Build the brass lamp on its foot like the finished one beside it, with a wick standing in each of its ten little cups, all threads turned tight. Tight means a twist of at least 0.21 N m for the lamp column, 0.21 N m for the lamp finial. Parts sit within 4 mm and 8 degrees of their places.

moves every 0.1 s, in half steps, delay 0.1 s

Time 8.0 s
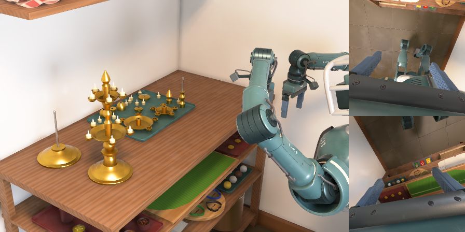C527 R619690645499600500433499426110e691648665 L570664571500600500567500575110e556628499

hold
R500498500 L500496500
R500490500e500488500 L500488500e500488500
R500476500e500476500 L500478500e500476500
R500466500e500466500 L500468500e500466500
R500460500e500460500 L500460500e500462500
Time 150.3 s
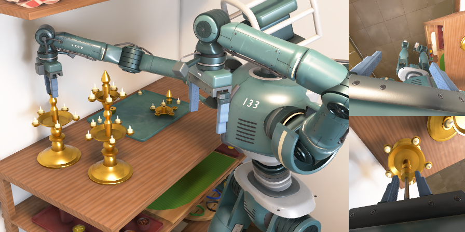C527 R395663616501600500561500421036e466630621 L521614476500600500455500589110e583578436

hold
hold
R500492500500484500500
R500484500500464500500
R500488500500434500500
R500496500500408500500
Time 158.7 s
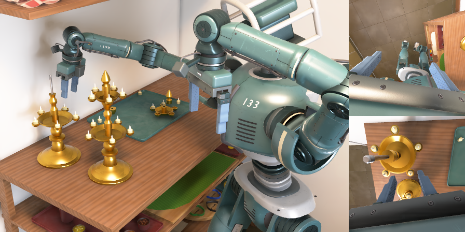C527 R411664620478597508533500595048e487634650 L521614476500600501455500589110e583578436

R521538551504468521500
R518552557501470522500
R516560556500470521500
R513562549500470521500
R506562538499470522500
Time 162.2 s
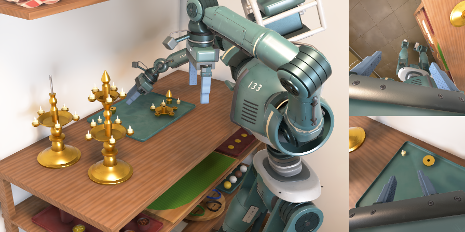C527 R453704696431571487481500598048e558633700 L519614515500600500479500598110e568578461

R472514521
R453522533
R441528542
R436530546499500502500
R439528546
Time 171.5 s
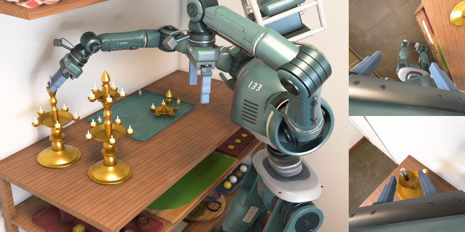C527 R395656616433571478469500595049e499622662 L519614515500600500479500598110e568578461

R558472527
R565476535501500498477
R556500546
R540526555502498497500
R525554568501498494500
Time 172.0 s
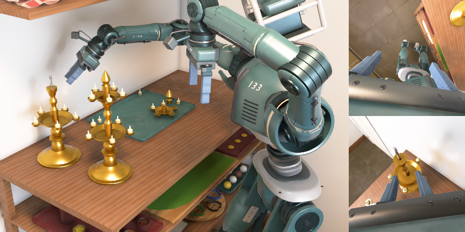C527 R409653625433571479469499595035e508620674 L519614515500600500479500598110e568578461

R518570573501500494500
R514574575501500494500
R514574575501500494500
R514574575501500494500
R514576575
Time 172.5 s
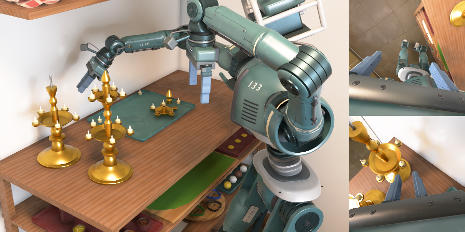C527 R414671645437575479468500595026e517628683 L519614515500600500479500598110e568578461

R514576575502500497500
R514574575501500494500
R514574575501500494500
R514574575503500495500
R514572575503500495500e502512504
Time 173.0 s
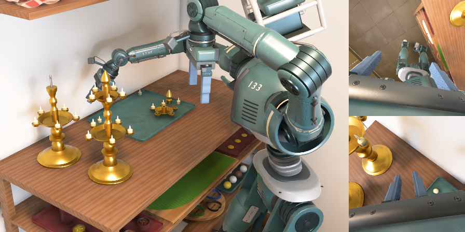C527 R418692665441578480468500595026e523634688 L519614515500600500479500598110e568578461

R514572575501500494500
R513570573
R514570568502500497500
R510554554502500497500
R507536536502498497500
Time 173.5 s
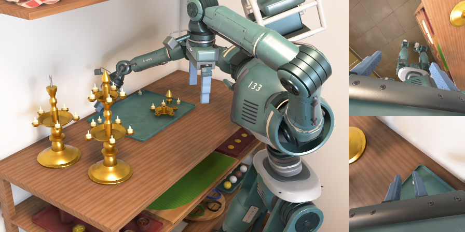C527 R422711685444581482469500595026e522640687 L519614515500600500479500598110e568578461

R503518518
R501504505500500500500
hold
hold
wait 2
R498522496
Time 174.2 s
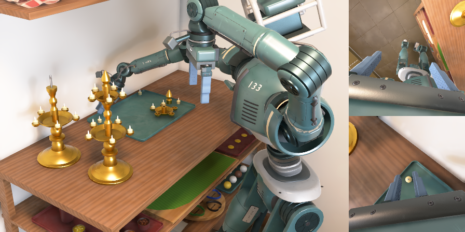C527 R422714688445582482468500595026e521642686 L519614515500600500479500598110e568578461

R496542495
R498544496
R498532499
R500520500500500500500
R500510500500500500489
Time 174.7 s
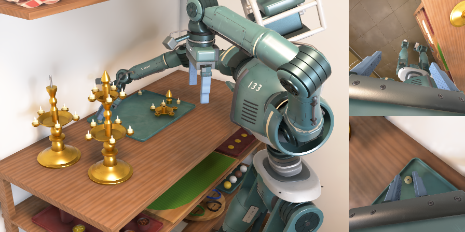C527 R422723688446582482468500595026e518647683 L519614515500600500479500598110e568578461

hold
hold
hold
R504476500
R510454503500504500500
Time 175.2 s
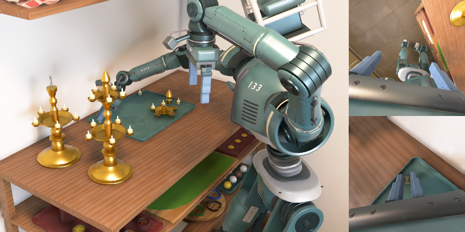C527 R422723688446582482468500595016e519646684 L519614515500600500479500598110e568578461

R529448510501512498500
R552454514501520498500
R574466520500530500500
R589478522498536499500
R595482523498538499500
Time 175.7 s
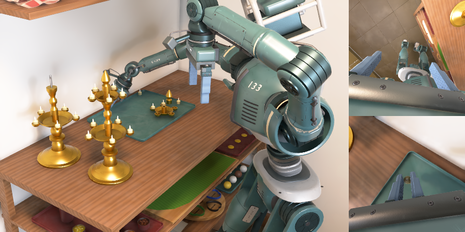C527 R432712691444582490482499598016e532638693 L519614515500600500479500598110e568578461

R597484524500538500500
R595488523500538500500
R595496523500538500500e589496510
R593506524500538500500e582502506 Le500500500
R593514524498540499500
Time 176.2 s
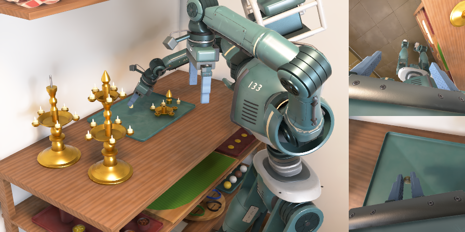C527 R458708697443582510517500599016e559635700 L519614515500600500479500598110e568578461

R589524522498538499500
R587532521500536500500
R569530517500530500500
R549522512500522500500
R524512507e515506497
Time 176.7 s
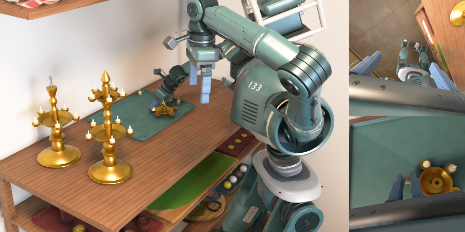C527 R483715702450582528550500587016e576635699 L519614515500600500479500598110e568578461

R506504501e505508499
R500502500
hold
R500502500
R500510500
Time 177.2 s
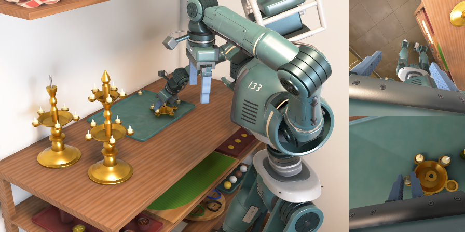C527 R485716703451582530552500585016e577636699 L519614515500600500479500598110e568578461

R500518500501502498500
R500520500
R500516500
R500510500
R500504500500500500510
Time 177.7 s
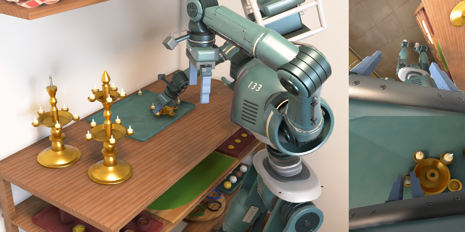C527 R485720703452582530553500585016e575637699 L519614515500600500479500598110e568578461

hold
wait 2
R500500500
hold
hold
R499476502
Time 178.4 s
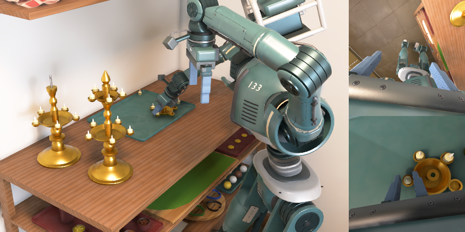C527 R485720703452582530553500585026e574637699 L519614515500600500479500598110e568578461

R499452506499498502500
R496440528
R491438552
R483440573500504500500
R478444586501506503500e497498501
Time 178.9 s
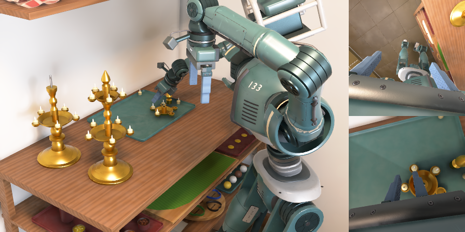C527 R483705713451582530553500585026e579634699 L519614515500600500479500598110e568578461

R468460595502510504500e482506503
R460478601503514506500
R452498604505516507500
R452510604508520507500
R452518604509522508500
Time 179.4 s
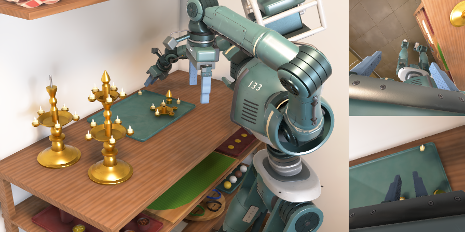C527 R472701740452578539564501577026e567635700 L519614515500600500479500598110e568578461

R453524602508522509500
R458540596508522507500
R467554585508520507500
R480550562509516505500
R491540539507510504500
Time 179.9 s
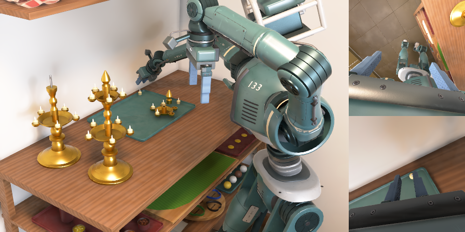C527 R462710763455573552576501565026e546637698 L519614515500600500479500598110e568578461

R496522519503506502500
R499508506
hold
hold
R498522499502500501500
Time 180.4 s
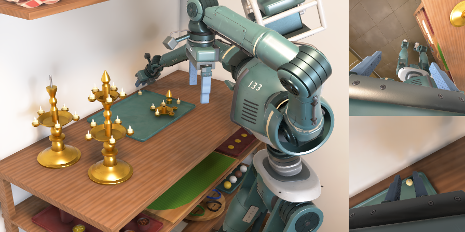C527 R462714766456571555578500562026e538639695 L519614515500600500479500598110e568578461

R499542497
R499544497
R500534500
R500520500
R500510500501500498489
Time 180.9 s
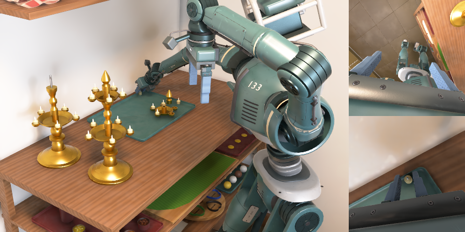C527 R462723766456570555578500562026e533643693 L519614515500600500479500598110e568578461

hold
R500500500
R500498500500500500497
hold
hold
hold
